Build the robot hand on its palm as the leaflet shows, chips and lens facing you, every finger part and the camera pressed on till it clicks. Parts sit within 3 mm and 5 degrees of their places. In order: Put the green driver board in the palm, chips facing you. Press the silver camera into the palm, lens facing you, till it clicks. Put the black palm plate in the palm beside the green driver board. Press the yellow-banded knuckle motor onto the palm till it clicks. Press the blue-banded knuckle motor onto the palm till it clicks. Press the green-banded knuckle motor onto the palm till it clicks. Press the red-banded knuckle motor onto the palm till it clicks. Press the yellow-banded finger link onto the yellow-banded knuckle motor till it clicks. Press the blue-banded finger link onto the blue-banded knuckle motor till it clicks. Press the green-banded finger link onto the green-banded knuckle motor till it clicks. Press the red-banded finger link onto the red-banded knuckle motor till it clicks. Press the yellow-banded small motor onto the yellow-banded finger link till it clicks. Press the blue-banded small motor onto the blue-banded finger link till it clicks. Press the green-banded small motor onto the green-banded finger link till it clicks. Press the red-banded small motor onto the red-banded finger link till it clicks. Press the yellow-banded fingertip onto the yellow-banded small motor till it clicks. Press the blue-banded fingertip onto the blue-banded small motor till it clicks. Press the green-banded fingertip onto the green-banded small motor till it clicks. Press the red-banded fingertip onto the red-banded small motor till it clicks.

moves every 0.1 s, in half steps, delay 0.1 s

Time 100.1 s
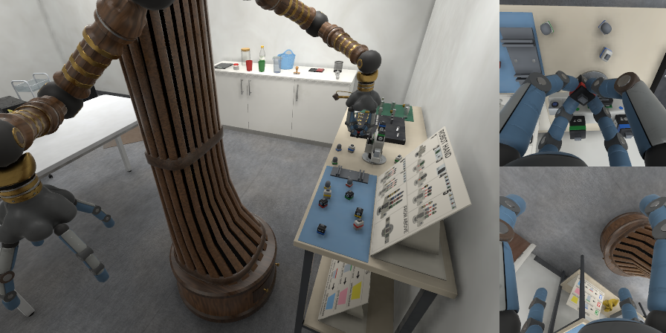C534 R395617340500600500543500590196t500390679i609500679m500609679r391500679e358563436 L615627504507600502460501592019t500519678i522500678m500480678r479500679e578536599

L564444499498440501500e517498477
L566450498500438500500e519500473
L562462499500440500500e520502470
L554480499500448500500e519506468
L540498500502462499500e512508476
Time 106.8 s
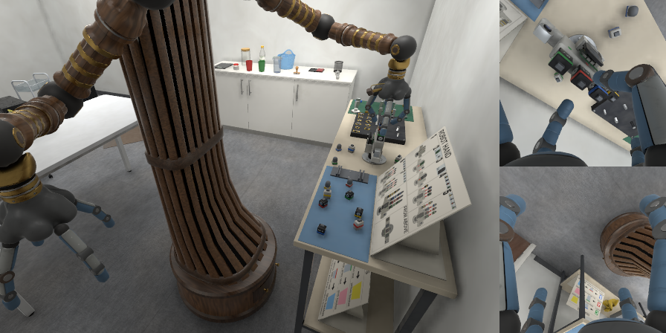C534 R395617340500600500543500590196t500390679i609500679m500609679r391500679e358563436 L637618503504600506410502543050t500534679i640500661m500465679r360500660e583539589

L478472481503508500500i464500513r537500514
L459482463504518502500i479500504r520500504e517488482
L446492448502524503500i486500501r513500501e519492476
L437502443504528505500i487500500r512500500e519500468
L434510440504530505500i488500500r511500500e520506460
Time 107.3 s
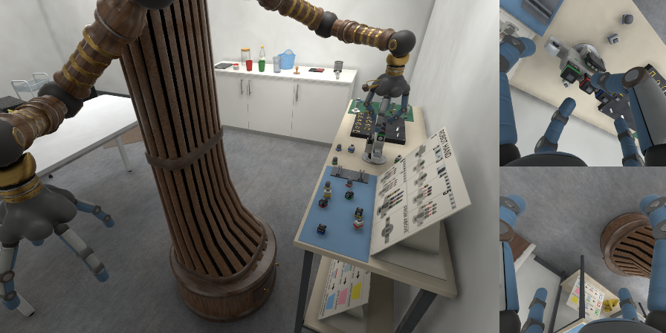C534 R395617340500600500543500590196t500390679i609500679m500609679r391500679e358563436 L632613498504600507414500551040t500530679i595500679m500470679r404500679e586536586

L434512440504528505500i488500500r511500500e519506456
L435516441504528505500i488500500r512500500e518508451
L435518441502528506500i488500500r512500500e517510450
L435520441502528506500i488500500r512500500
L435520441502528506500i488500500r512500500
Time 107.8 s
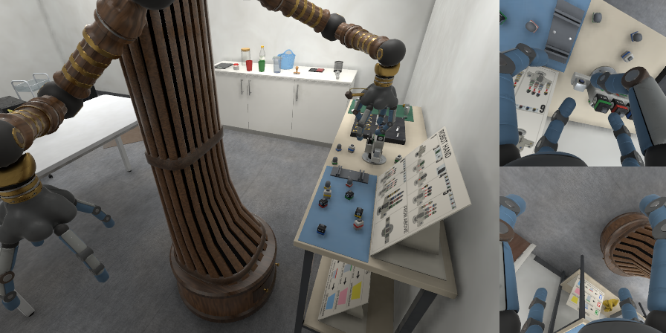C534 R395618340500600500543500590196t500390679i609500679m500609679r391500679e358563436 L612617479502599510434494574040t500530679i575500679m500470679r424500679e591538574

L435522441502528506500i488500500r512500500
L435524441502528506500i488500500r512500500e513512438
L437526443502528506500i488500500r512500500e512510436
L438528442501528504500i488500500r512500500e506514435
L439532443501528504500i488500500r513500500e503516435
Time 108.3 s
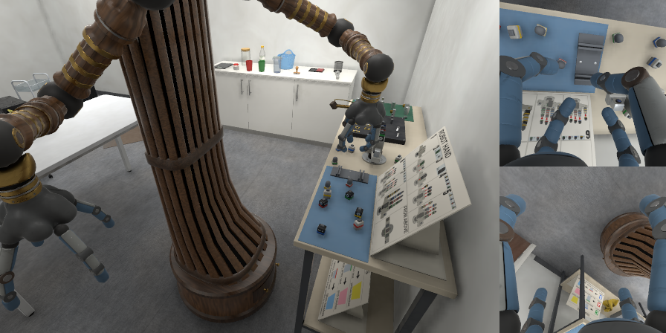C534 R395618340500600500543500590196t500390679i609500679m500609679r391500679e358563436 L594624462500599513457489589040t500530679i557500679m500470679r442500679e595542557

L439534446500526507500i488500500r513500500e501518432
L439534446500526507500i488500500r513500500
L439538446501526504500i488500500r513500500
L441544449501526504500i488500500r513500500
L447550453499524506500t500496499i496500498m500506498r505500498
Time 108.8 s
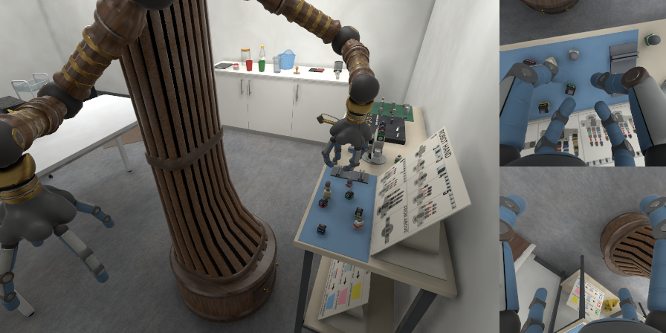C534 R395618339500600500543500590196t500390679i609500679m500609679r391500679e358563436 L577634446498599515482485597040t500530679i539500679m500470679r461500679e595547537

L457552463499518506500t500489495i488500493m500516493r512500493e486520448
L471550475500512503500t500501500i499500500m501500500r501500500
L486538488498508501500i499500502m500494502r501500502
L493526498
hold
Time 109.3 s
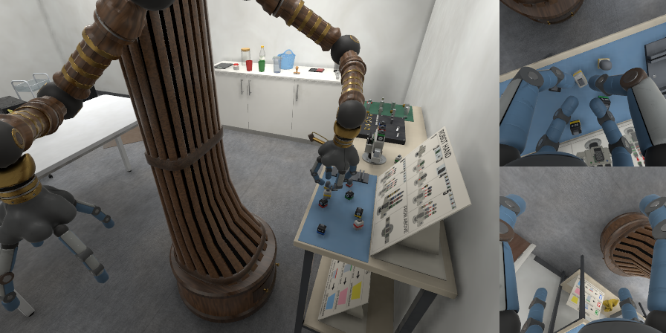C534 R395618339500600500543500590196t500390679i609500679m500609679r391500679e358563436 L567647437497599516498483599033t500527678i530500678m500475677r470500678e591553524

L500502503
hold
hold
L498510504t500498500i498500500m500502500r502500500
L498522507t500496500i496500500m500504500r505500500
